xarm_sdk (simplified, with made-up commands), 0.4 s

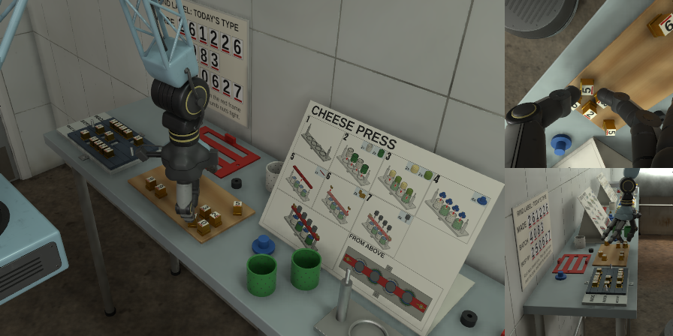R 486 -36 61, 4 3 -100, 77 64 5, 23, tips 0 -24 176, 30 122 159, 0 22 178, -30 125 157. Camera -25 -728 735, 59 58 -56, 71 -71 1
arm.set_servo_cartesian([485.5, -35.9, 60.6, 177.1, 0.0, 130.0])
arm.set_gripper_position(129)
arm.move_thumb(0.0, -24.3, 175.5)
arm.move_index(30.3, 122.2, 159.2)
arm.move_middle(0.0, 22.0, 178.0)
arm.move_ring(-30.3, 124.6, 157.1)

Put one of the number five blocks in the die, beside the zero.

arm.set_servo_cartesian([484.6, -35.9, 40.5, 177.1, 0.0, 129.8])
arm.set_gripper_position(128)
arm.move_thumb(0.0, -23.9, 175.5)
arm.move_index(30.3, 126.0, 155.4)
arm.move_middle(0.0, 21.0, 177.3)
arm.move_ring(-30.3, 124.3, 157.8)
